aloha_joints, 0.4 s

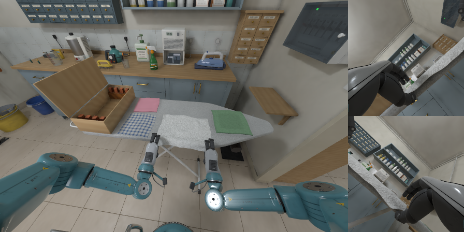R joints 50 31 -109 100 -60 -95 117, 477 -123 881, 88 -1 -47, 47 -1 88, 44, tips 15 18 124, 21 75 125, 4 77 125. L joints 52 32 -111 100 -60 -93 119, 483 130 883, 88 -1 -47, -47 1 -88, 36, tips 15 -22 124, 21 -73 125, 4 -74 125. Torso joints 335. Base. Head 6 43. Camera 141 8 1396, 73 7 -68, 10 -99 0
[0.903, 0.564, -1.930, 1.745, -1.050, -1.629, 2.076, 0.38, 0.015, -0.022, 0.124, 0.021, -0.073, 0.125, 0.004, -0.074, 0.125, 0.868, 0.533, -1.906, 1.737, -1.053, -1.665, 2.046, 0.45, 0.015, 0.018, 0.124, 0.021, 0.075, 0.125, 0.004, 0.077, 0.125, 0.335, 0.000, 0.000, 0.000, 0.101, 0.752]

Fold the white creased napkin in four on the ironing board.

[0.903, 0.573, -1.931, 1.776, -1.055, -1.640, 2.057, 0.29, 0.015, -0.025, 0.124, 0.021, -0.067, 0.125, 0.004, -0.069, 0.125, 0.884, 0.539, -1.930, 1.779, -1.049, -1.695, 2.027, 0.32, 0.015, 0.024, 0.124, 0.021, 0.067, 0.125, 0.004, 0.070, 0.125, 0.335, 0.000, 0.000, 0.000, 0.100, 0.752]
